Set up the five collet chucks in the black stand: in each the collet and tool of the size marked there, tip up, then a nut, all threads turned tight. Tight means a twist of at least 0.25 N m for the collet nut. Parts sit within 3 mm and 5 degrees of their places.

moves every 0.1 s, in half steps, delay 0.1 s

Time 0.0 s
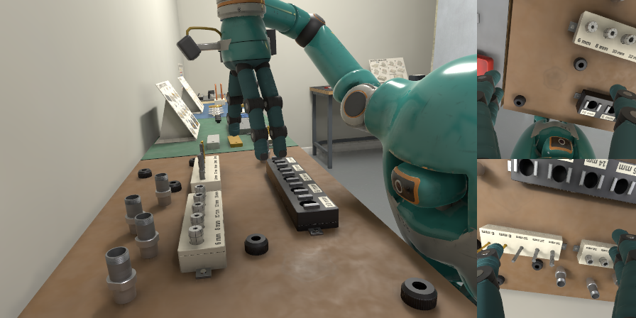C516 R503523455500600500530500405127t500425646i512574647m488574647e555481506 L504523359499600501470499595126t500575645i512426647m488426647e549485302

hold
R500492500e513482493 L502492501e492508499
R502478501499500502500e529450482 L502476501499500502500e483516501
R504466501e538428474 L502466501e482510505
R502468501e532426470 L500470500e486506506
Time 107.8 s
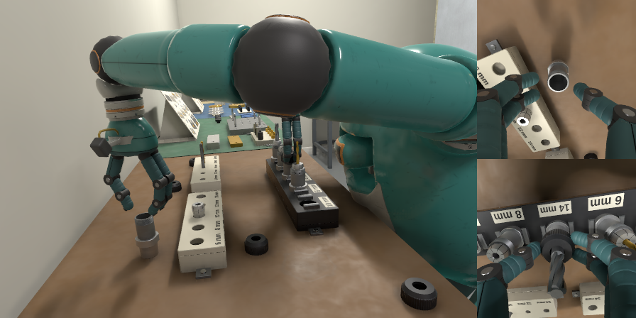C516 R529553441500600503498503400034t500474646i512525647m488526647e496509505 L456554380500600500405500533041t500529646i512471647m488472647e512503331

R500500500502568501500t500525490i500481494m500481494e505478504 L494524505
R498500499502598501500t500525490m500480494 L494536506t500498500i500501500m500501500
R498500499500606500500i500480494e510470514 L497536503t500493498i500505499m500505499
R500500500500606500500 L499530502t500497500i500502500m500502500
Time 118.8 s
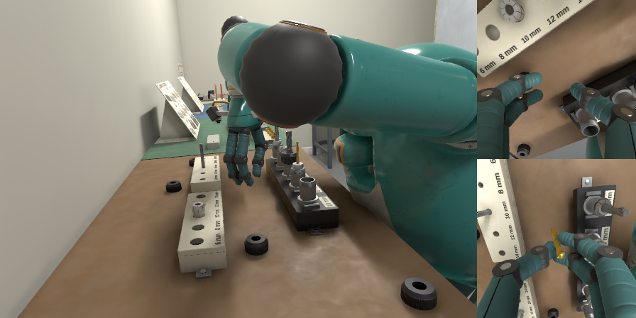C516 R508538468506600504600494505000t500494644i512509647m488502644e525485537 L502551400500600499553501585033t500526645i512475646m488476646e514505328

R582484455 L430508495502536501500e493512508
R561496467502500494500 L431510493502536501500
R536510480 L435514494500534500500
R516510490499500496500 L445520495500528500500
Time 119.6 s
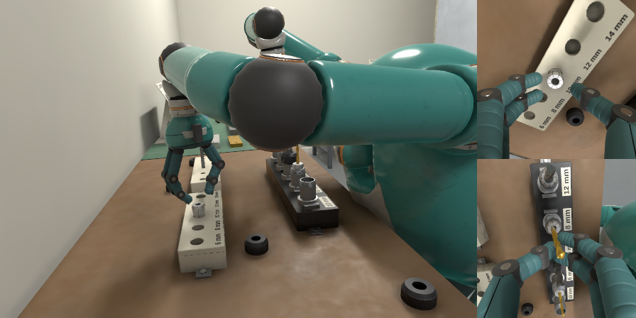C516 R527537458510599506599490505000t500494644i512509647m488502644e522478529 L477557397501600500584499554033t500526645i512475646m488476646e510511331

hold
hold
R498500499 L497500501
R496498501 L495500503 B498501500
R491500501 L493500502 B496501500
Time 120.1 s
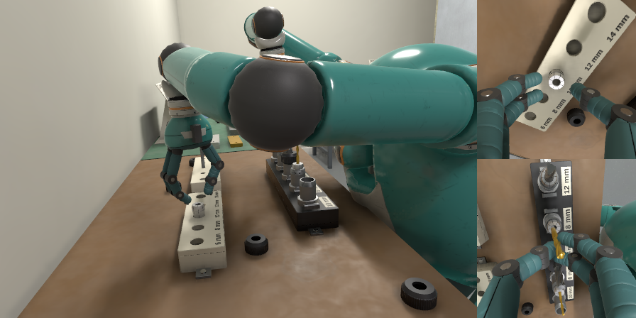C516 R526536458510599506599489505000t500494644i512509647m488502644e522478529 L477557397500600500584500554033t500526645i512475646m488476646e510511331

R491500503 L493498502 B495502500
R490500505 L490498505 B494503500
R486500506 L486500506 B493503500
R482500505 L482500505 B492503500
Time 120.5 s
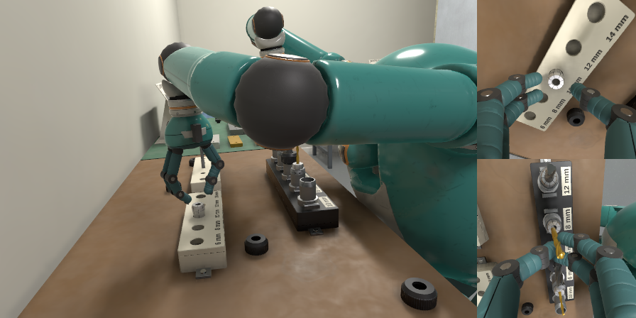C516 R526536458510599506599489505000t500494644i512509647m488502644e525479529 L477557397500600500584500554033t500526645i512475646m488476646e512511333

R479500506 L479500506 B491504500
R479500506 L479500506 B489504500
R477500505 L477500507 B488504500
R476498509 L476500509 B488505500
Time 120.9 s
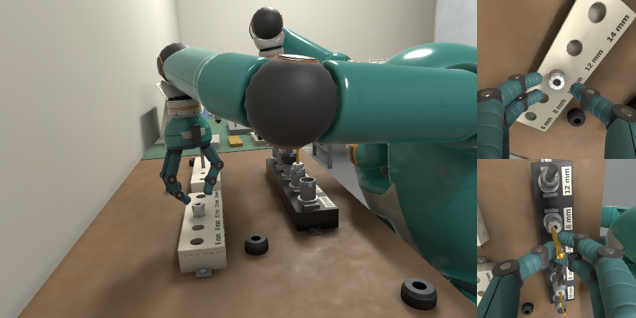C516 R526536458510599506599489505000t500494644i512509647m488502644e529480529 L477557397501600500584499554033t500526645i512475646m488476646e516511335

R474500511 L474500511 B487505500
R470500507 L470500507 B486505500
R470500507 L472500508 B486506500
R470500509t500510496 L472500510 B486506500
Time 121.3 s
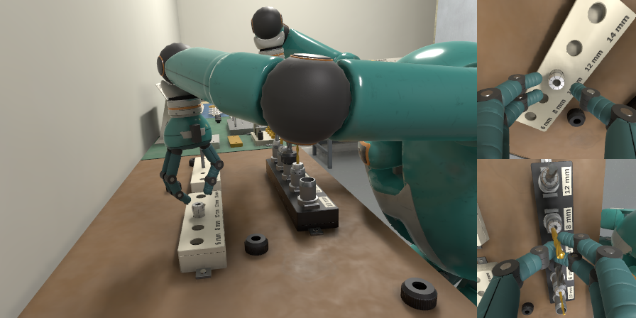C516 R526536458510599506599489505000t500494644i512509647m488502644e535482528 L477557397501600500584499554033t500526645i512475646m488476646e520511338

R470500509 L468500509 B485506500
R469500511 L467500511 B485506500
R469500511e502498501 L469498511 B485506500
R468500509e500498500 L470500509 B485506500
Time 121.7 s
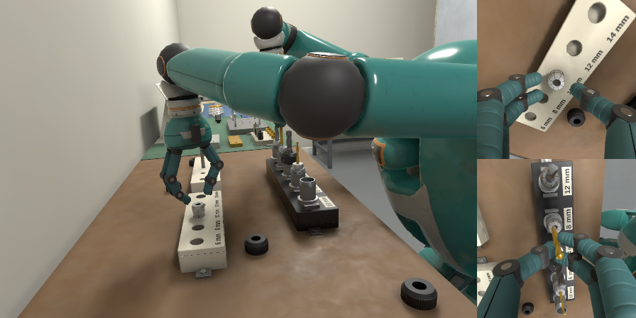C516 R526536458511599506599489505000t500494645i512509647m488502644e540483527 L477557397501600500584499554033t500526645i512475646m488476646e524511341

R468500509t500511495i500484493m500494498 L470502509 B485506500
R470500509 L470500509 B485506500
R472500510 L470500509 B485506500
R472500508 L472500510 B486506500
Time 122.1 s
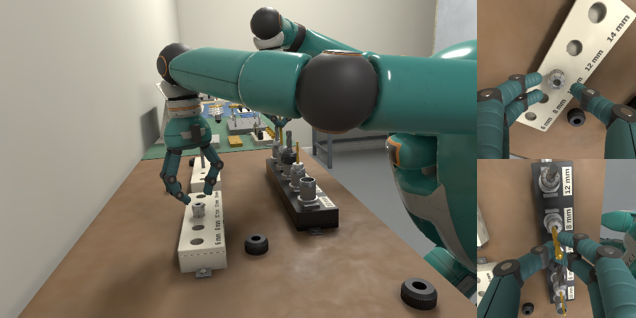C516 R526536458511599506599489505000t500494645i512509647m488501644e547484524 L477557397501600500584499554033t500526645i512475646m488476646e531510347

R472500508 L472500508 B487505500
R474500509 L474500509 B488505500
R476500509 L476500509 B489504500
R477500505 L479500508 B489504500
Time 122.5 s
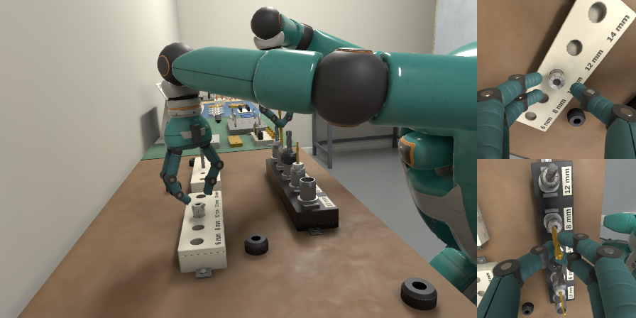C516 R526536458511599506599489505000t500494645i512509647m488501644e552485522 L477557397501600500584499554033t500526645i512475646m488476646e536510353

R479500506 L479500506 B490504500
R484500505 L482500505 B492504500
R486500504 L484500503 B493503500
R486500504 L486500504 B494502500
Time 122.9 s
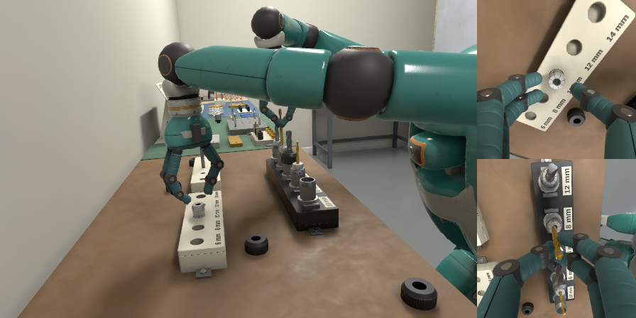C516 R526536458510599506599489505000t500494645i512509647m488501644e555486520 L477557397501600500584499554033t500526645i512475646m488476646e539510358

R491500503 L491498503 B495502500
R493500502 L492500504 B496502500
R494500500
hold
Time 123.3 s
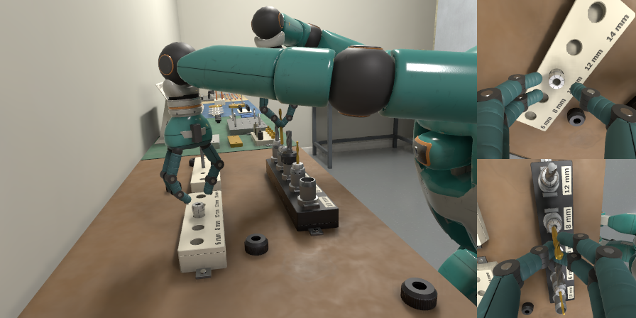C516 R526536458510599506599489505000t500494645i512509647m488501644e556486519 L477557397500600500584500554033t500526645i512475646m488476646e542509362

hold
hold
hold
hold
